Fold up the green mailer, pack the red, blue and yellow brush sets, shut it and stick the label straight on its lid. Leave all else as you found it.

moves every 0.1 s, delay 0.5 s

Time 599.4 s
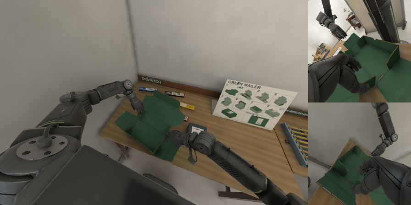C550 R530645299491599506418489557037t513515605i517564605m503564605r490564602l477566591e605606232 L475652359500600500430500571046t513490605i517431605m503431605r490431602l477429592e425582319 E524549

L500532498
L500531498
L500522498
hold
hold
L500501499
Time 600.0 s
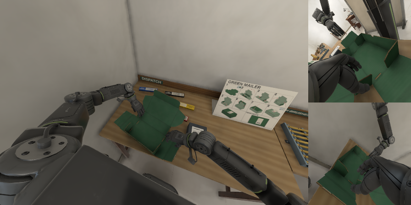C550 R530645299491599506418489557037t513515605i517564605m503564605r490564602l477566591e605606232 L475660359500600500430500571046t513490605i517431605m503431605r490431602l477429592e429584320 E524549

hold
hold
Lt500497500i500503500m500503500r500503500l500503500
Lt500495500i500505500m500505500r500505500l500505500
Li500505500
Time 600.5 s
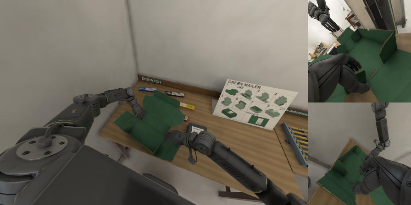C550 R530645299491599506418489557037t513515605i517564605m503564605r490564602l477566591e605606232 L475668359500600500430500571046t513490605i517431605m503431605r490431602l477429592e433587320 E524549

Lt500495500i500505500m500505500r500505500l500505500
Lt500496500i500505500m500505500r500504500l500505500
Lt500496500i500505500m500505500r500504500l500505500
Lt500496500i500505500m500505500r500504500l500505500
Lt500496500i500505500m500505500r500504500l500505500
Lt500495500i500505500m500505500r500504500l500505500
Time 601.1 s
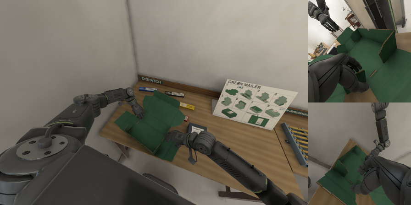C550 R530645299491599506418489557037t513515605i517564605m503564605r490564602l477566591e605606232 L475668359500600500430500571038t513486605i517435605m503435605r490435602l477433592e433587320 E524549

Lt499495500i500505500m500505500r500504500l500505500
Lt499495500i500505500m500505500r500504500l500505500
Lt500495500i500505500m500505500r500504500l500505500
Lt500495500i500505500m500505500r500504500l500505500
Lt500495500i500505500m500505500r500504500l500505500
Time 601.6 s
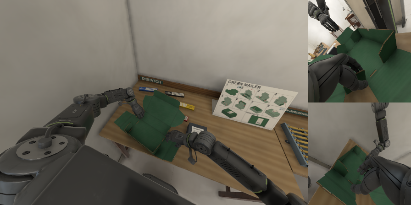C550 R530645299491599506418489557037t513515605i517564605m503564605r490564602l477566591e605606232 L475668359500600500430500571026t513481605i517443605m504442605r490441602l477440592e433587320 E524549

Lt500495500i500505500m500505500r500504500l500505500
Lt500495500i500505500m500505500r500504500l500505500
Lt500494500i500506500m500505500r500504500l500505500
Lt500494500m500504500r500504500
Lt500495498i500503499m500501499r500508500l500505500
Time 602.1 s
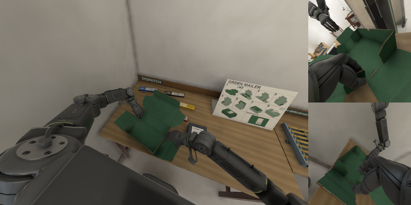C550 R530645299491599506418489557037t513515605i517564605m503564605r490564602l477566591e605606232 L475668359500600500430500571011t513474605i517450605m504450605r490447602l477448592e433587320 E524549

Lt501488495i500506497m500502498r500508500
Lt502481491i499509495m500503497
Lm500504498r500502499
Lt502482492i499510496m500505498r501503498l500502500
Lt502483493i499511496r501504498
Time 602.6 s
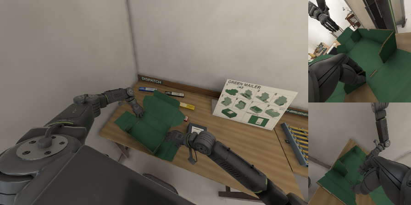C550 R530645299491599506418489557037t513515605i517564605m503564605r490564602l477566591e605606232 L475668359500600500430500571000t513469606i518456606m503456606r490453602l477455592e433587320 E524549

Lr501503499
Lt501483493i499512495r500502499
hold
hold
L500499498
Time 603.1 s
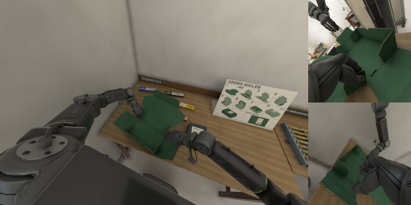C550 R530645299491599506418489557037t513515605i517564605m503564605r490564602l477566591e605606232 L475668359500600500430500571000t513466604i518455606m503456605r490458602l477460592e433587320 E524549

L498503492502499498500
L495506486504497496500
L493510481505496495500
L492514479506495495500
L494517480506495494500
L495519481506495494500
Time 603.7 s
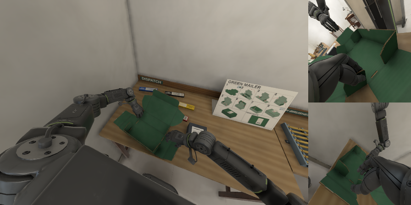C550 R530645299491599506418489557037t513515605i517564605m503564605r490564602l477566591e605606232 L475668359500600500430500571000t513467604i518456606m503457605r489459602l477461592e433587320 E524549

L497520484505495495500
L498520487505496496500
L499518490
L499516493t500483493i498513494m501502499
L500511496
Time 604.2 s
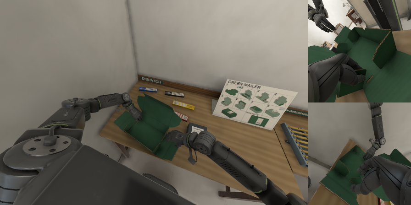C550 R530645299491599506418489557037t513515605i517564605m503564605r490564602l477566591e605606232 L473673353507599508426500567000t513467604i518455606m503458604r490460602l477461592e424588315 E524549

L500508497500500500500i499512495
hold
Lt502482493i501511496m500503499
hold
hold
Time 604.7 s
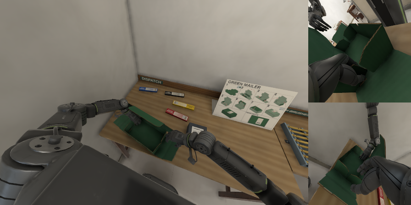C550 R530645299491599506418489556037t513515605i517564605m503564605r490564602l477566591e606606232 L472679350511599513423500564000t513467604i516456605m503458604r490460601l477461592e420591311 E524549

hold
L500508499497500503500t503478490i501512495m500504498r500501500
L500508499493500505500t505467481i500519490m501507495r501502499
L500508499491500507500t506463476i500522488m501509494r501503499
L500508499490500507500m501508495
L500508499490501508500r500502499
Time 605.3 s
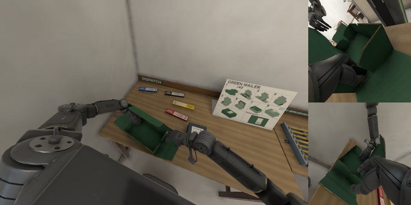C550 R530645300491599506418489556037t513515605i517564605m503564605r490564602l477566591e605606233 L472679350511598514423500563000t513467604i516456605m503458605r490461601l477461592e420591311 E524549

L500508499489501508500
L499508498489501508500
L499507498490500508500
L499507498492500507500
hold
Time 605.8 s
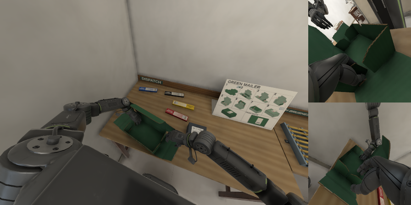C550 R530645300491599506418489556037t513515605i517564605m503564605r490564602l477566591e605606233 L472679350505600505422501563000t515466604i517456606m506458604r490462601l477461592e424592313 E524549

hold
hold
hold
L499509497495499504500
L499509497493499505500
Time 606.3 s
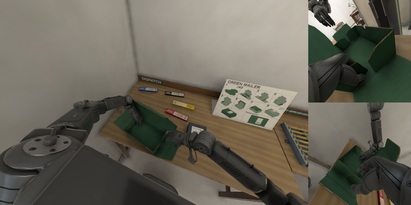C550 R530645300491599506418489556037t513515605i517564605m503564605r490564602l477566591e605606233 L473678351497600494423501564000t515466604i517456606m507458604r490462600l477461592e432593317 E524549

hold
hold
hold
hold
hold
L498510496499500502500
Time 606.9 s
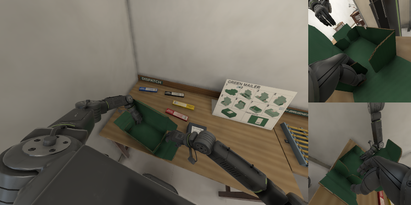C550 R530645300491599506418489556037t513515605i517564605m503564605r490564602l477566591e605606233 L473678351495600492423502564000t515466604i517456606m507458604r490462600l477461592e434593318 E524549

L498510496500500500500e502501500
L498510496500500500500
hold
hold
hold
hold
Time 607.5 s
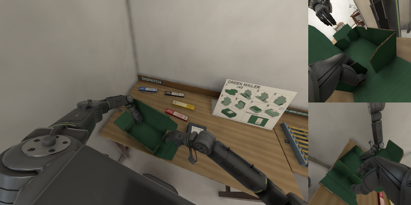C550 R530645300491599506418489556037t513515605i517564605m503564605r490564602l477566591e605606233 L473678351495599491423502564000t515466604i517456606m507458603r490462600l477461592e435593318 E524549

R517511487503498506500
R534522473507497511500
R548530462510496516500
R553533460511497518500
R546537469511499516500
R533540481510500514500
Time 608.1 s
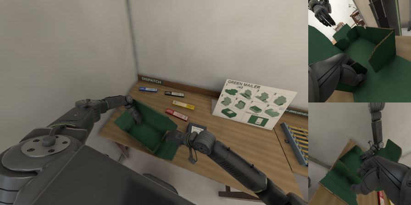C550 R530645300491599506418489556037t513515605i517564605m503564605r490564602l477566591e605606233 L473678351496600493423502564000t515466604i517456606m507458604r490462600l477461592e433592318 E524549

R510544496508501511500
R491545508506501508500
R477538516504501505500
R471529520503500503500
R469517521
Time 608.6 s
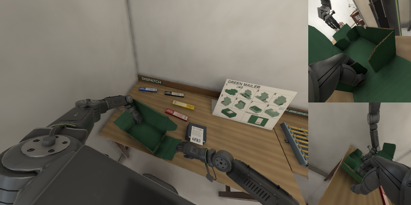C550 R544655287471594516419467549037t513515605i517564605m503564605r490564602l477566591e616597213 L472678351496600493423502564000t515466604i517456606m507458604r490462600l477461592e433592318 E524549

R469507521
R470498521
R470492520e495502527
R472486519
R473481518
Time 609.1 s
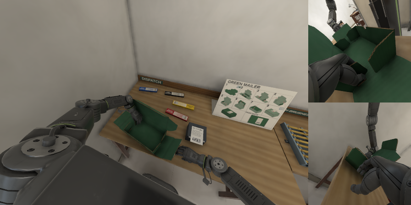C550 R543671290461589524424454547037t513515605i517564605m503564605r490564602l477566591e605609211 L472678351496600493423502564000t515466604i517456606m507458604r490462600l477461592e433592318 E524549

R476476516500500501500
R478473515501500502500
R479473515502500504500
R479475515503500505500m500502501
R477482516504500506500
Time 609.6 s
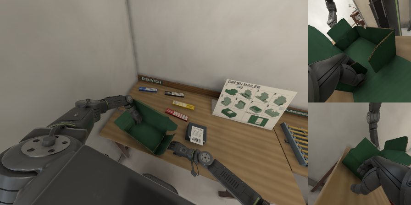C550 R531671298460588524424453546036t513515605i517564605m503563605r490564602l477566591e601612221 L472678351496600493423502564000t515466604i517456606m507458604r490462600l477461592e433592318 E524549

R475489517504500506500m500503501
R476499516501500502500
R479506514497500496500e492494531
R483513510493500489500
R489517508491500485500m500505501
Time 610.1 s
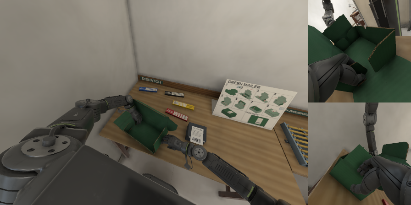C550 R522661304458587526426450545036t513515605i517564605m503562605r490564602l477566591e601610229 L472678351496600493423502564000t515466604i517456606m507458604r490462600l477461592e433592318 E524549

R493521505491500484500
R496522504492500485500m500505501
R499517502494500489500m500503501
R500511501m500501501
Ri500499500m500499500
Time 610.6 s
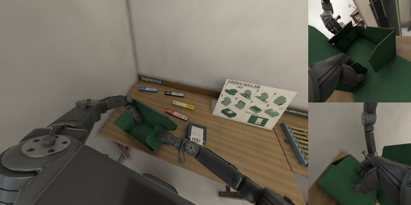C550 R514660310457587526426450545035t513515605i517564605m503561604r490564602l477566591e597611238 L472678351496600493423502564000t515466604i517456606m507458604r490462600l477461592e433592318 E524549

Ri500498500m500497500
hold
Rm500497499
Rm500497499
Rm500497499
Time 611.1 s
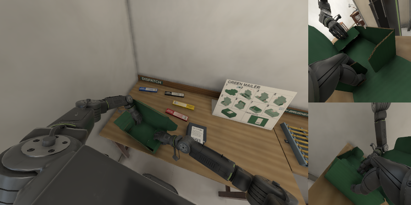C550 R513667311473595517419468549039t513515604i518565605m503567606r490564602l477566591e594610244 L473679351496600493423502564000t515466604i517456606m507458604r490462600l477461592e433592318 E524549

Ri500498501
R501503501499500499500t500504500i500500501m500499500r500495500l500495500
R502506502498500498500t500508499i500497500m500498500
R503510503497500496500i500496499
R504512504497501495500r500499500
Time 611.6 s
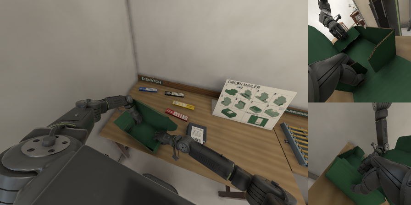C550 R513667311473595516419469549037t513515604i518564605m503565605r490564602l477566591e594610245 L473679351496600493423502564000t515466604i517456606m507458604r490462600l477461592e433592318 E524549

R505513504497501494500r500498500
R504514503496500493500
R504515502496500493500t500502500
R503516500495500493500
R503516499495500493500i499495500m500498500
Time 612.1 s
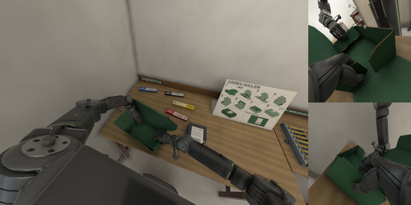C550 R513669311476596515418472550031t513520604i518563605m503564605r490560602l477561591e593610246 L473679351496600493423502564000t515466604i517456606m507458604r490462600l477461592e433592318 E524549

R504516498495500493500t500504499m500497499r500497499
R504515498496500494500t500505499i500493499
R504515497496500494500t500507498i500493499r500498500
R504515497496500495500t500507498i500492499r500499500
R505515497t500508498
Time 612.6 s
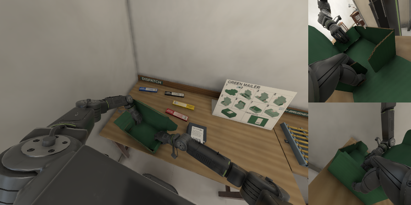C550 R514672312482598511416479551031t513521604i518564605m503564605r490561602l477561591e591611247 L473679351496600493423502564000t515466604i517456606m507458604r490462600l477461592e434592318 E524549

Rt501509498i500490499m500495500
Rt501510498r500499500
Rt501510498i500489499m500494500
R504513498t501511497i500488499
Rt501512497i500487499
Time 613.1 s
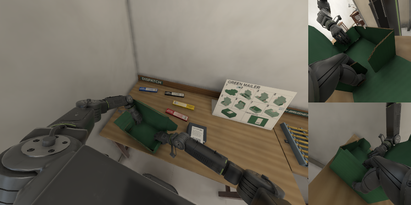C550 R514674312489599508415486551031t513523603i517566605m503565604r489563602l477561591e589611249 L473679351496600493423502564000t515466604i517456606m507458604r490462600l477461592e434592318 E524549

Rt501513496m500493499
R504513497t501514495i500486498m500492499
R505514497t501515495i500485498
Rt501516495r500497500
R505514497t501517495i500484498m500491499
R505514496t502518494
Rt502519494i499483498
Rt502520493i499482497m500490499
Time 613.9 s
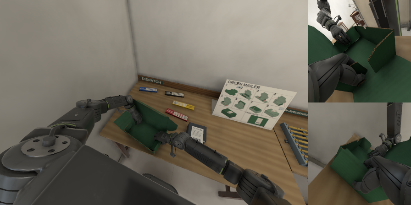C550 R515674312489599507415487551029t513524603i518566605m503566604r489564602l477561591e589611249 L473679351496600493423502564000t515466604i517456606m507458604r490462600l477461592e434592318 E524549

R505514497
Rt502521491i500480496m501489498
hold
Rt503523490i500479496r501496500
hold
Rt503524489i500478496m500488498
Rt503525489
Rt503526488i500477495r500495500
Rt503527487m500487497
Rt502517494i499485498m500492499r500497500
R504513497t500503499i500497500m500499500r500499500
R503512498t500501500i500499500
R503511498t500501500m500499500r500499500
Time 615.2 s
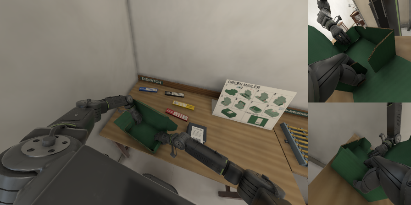C550 R515674312489599508415487551027t514527602i518567605m503566605r489564602l477561591e590611249 L473679351496600493423502564000t515466604i517456606m507458604r490462600l477461592e434592318 E524549

R502509498t499499502m500499501r500499500l500503500
R502506498t500511498i500490500m500495500r500498500
R502506498499501497500t502525491i500482498m500491499r500496500
R501505498504501495500t504533484i499477497m501488498r501495500
R501505497508501493500t503529486i499479497
R500504497511502492500t503524489i499483497m500491498r500495500l500499500
R500504497512502491500t502518492i500486498m500494499r500496499
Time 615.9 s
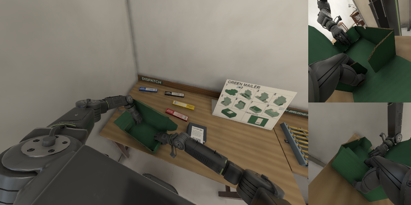C550 R515675312490599507415487551032t513525603i518570605m503569604r489567602l477562591e589611249 L473679351496600493423502564000t515466604i517456606m507458604r490462600l477461592e434592318 E524549

R500503498513502491500t501512495i500489499m500495499r500497500
R500503498514502491500t501508498i500492500m500497500
R500503498514502490500t501505499i500494500r500499500l500501500
R500503498514502490500t501505499m500498500
R500503498514502490500i500494500e489513480
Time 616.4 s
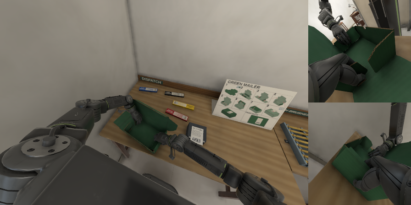C550 R515675311495599514415489551028t513528603i517568605m503567605r490566602l477564591e588613246 L473679351496600493423502564000t515466604i517456606m507458604r490462600l477461592e433592318 E524549

R500502498512502492500t501507498i500493500r500498500
R501502499508501494500t501511497i500491500m500497500
Rt501513496i500490499m500496499r500498500l500499500
Rr500497499
Rt501512496i500490499
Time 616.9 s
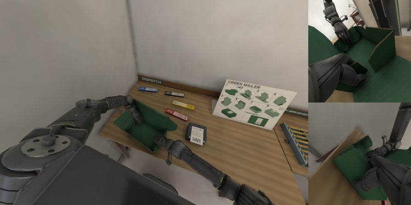C550 R515675311509594534415489552031t513525604i517569605m503568605r489565602l477564591e584619236 L473679351496600493423502564000t515466604i517456606m507458604r490462600l477461592e434592318 E524549

Rt500510497i500492500m500498500r500498500
Rt500508498i500493500r500499500
R501503500t500506498m500499500
R501506500i500493500
R501509500i500494500
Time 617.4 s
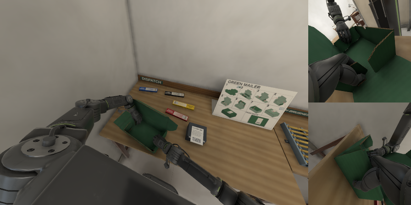C550 R515674311515590542415490552029t514526604i518568605m503566605r489563602l477564591e582621234 L473678351496600493423502564000t515466604i517456606m507458604r490462600l477461592e433592318 E524549

R501511500i500493500
R501513500t501509497i500492499
R501512500t502512497i500490499m500498500
R502511500t503513496m501497500
R502511500t503514496i500490499
R501512500t502512497
R501512500t502511497i501491499
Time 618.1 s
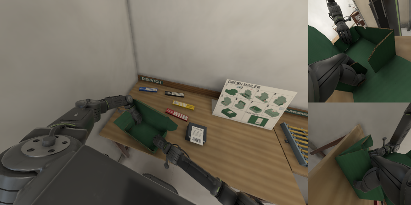C550 R515675311515589542415489552029t512526603i517569605m503566605r489562602l477563591e582621233 L473678351496600493423502564000t515466604i517456606m507458604r490462600l477461592e433592318 E524549

R501513501t503510498i501492500
R502514501499500499500t503509498
R502514501i501493500
R502515500t503509498m500498500
R502516500t503508498
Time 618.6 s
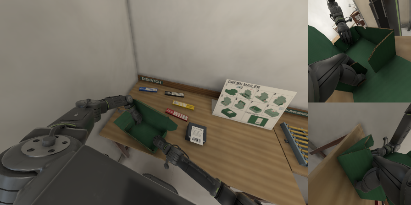C550 R515676312514589543415489552028t511527603i516567605m503566605r489562602l477563591e581621233 L473678351496600493423502564000t515466604i517456606m507458604r490462600l477461592e434592319 E524549

Ri501493500
R503517500
R503518500
Rt503511497i501492499
R503518500t504512497
hold
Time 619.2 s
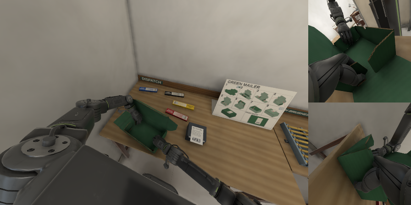C550 R514677312514590542415488552029t510525603i516568605m503566605r489562602l477563591e581621234 L473678351496600493423502564000t515466604i517456606m507458604r490462600l477461592e434592319 E524549

Rt504512497
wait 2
R504513501499499499500t504515495i501490499m500497499r501498500
R505508501496499500500t506527489i501483497m500493498r501496500
R505503501494499502500t507535482i500478495m501490497r501495499
R505499501493499503500
R505498501491498505500i500478495r500495499l500499500
R504499501489498506500
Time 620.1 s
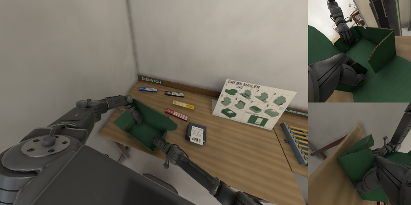C550 R514677312513590541415488552030t510525603i517567605m503566605r489562602l477563591e581621234 L473678352496600493423502564000t515466604i517456606m507458604r490462600l477461592e434592319 E524549

R503499501487498508500m500490498
R503499501486498508500
R503500501486498508500
R503500501486498509500
R502500501486499509500t506530484
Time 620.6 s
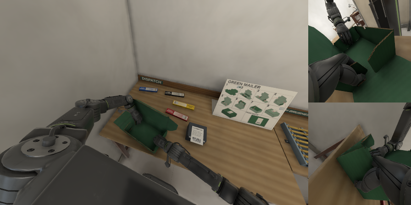C550 R515677311510593534415490552025t511528603i516566605m504565604r490562602l477563591e584619237 L473678351496600493423502564000t515466604i517456606m507458604r490462600l477461592e433592318 E524549

R502500501486499508500i501480496m500491498
R502501500489499506500t505529485
Rt505528486i501481496r500495500
Rt505527487i500482496m500492498
Rt504526487i500483496
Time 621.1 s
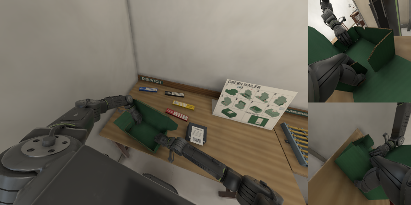C550 R516677311498599517415490551024t511529603i516566605m504565605r489563602l477563591e589612247 L473678351496600493423502564000t515466604i517456606m507458604r490462600l477461592e433592318 E524549

Rt504525488
Rr501495499
Rt504528486i500481496r501494499
Rt505531484i500479495m500490498
R502502499t505533482i500477494m500488497l500497500
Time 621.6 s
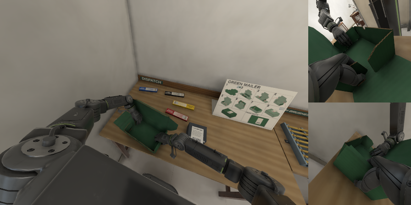C550 R516677311491599507415489551024t511529603i517566605m503565604r489563602l477563591e590609250 L473678351496600493423502564000t515466604i517456606m507458604r490462600l477461592e433592318 E524549

hold
R503502499
hold
R503503499
hold
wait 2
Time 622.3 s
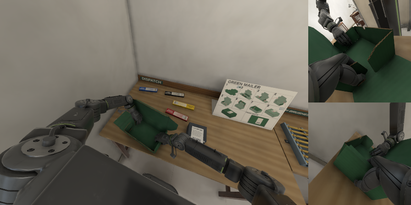C550 R516677311491599506415489551023t511529603i517566605m503565604r490563602l477561591e590609251 L473678351496600493423502564000t515466604i517456606m507458604r490462600l477461592e433592318 E524549

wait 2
R502502500t502517493i500488498m500494499r500497500l500499500
R502501500t501500500i500499500m500499500r500499500l500500501
R501500500t500499500i500501500m500501500r500501500l500501500
R501499500t500499500i500501500m500501500r500501500l500502500
R501498500499500500500
R500498500500500500500
R500498500504500497500t501497501i500499500m500500501r500500501l500502500
R499498499508501495500t502504499i500495499m500498500r500499500
